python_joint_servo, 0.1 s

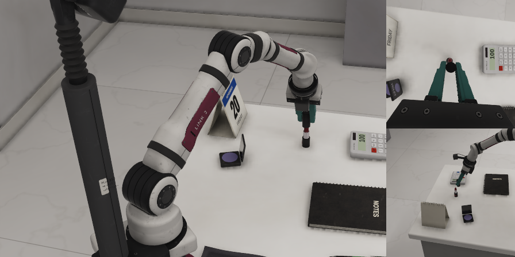R joints 69 49 77 11 37 130, 254 -531 105, 32 -30 -90, -70 -72 0, 20. Camera -878 290 1053, 75 -33 -57, -45 -89 -8
arm.servo_j([1.202, 0.858, 1.340, 0.192, 0.646, 2.277])
arm.gripper.move(0.020)

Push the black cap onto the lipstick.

arm.servo_j([1.190, 0.905, 1.275, 0.175, 0.658, 2.299])
arm.gripper.move(0.000)
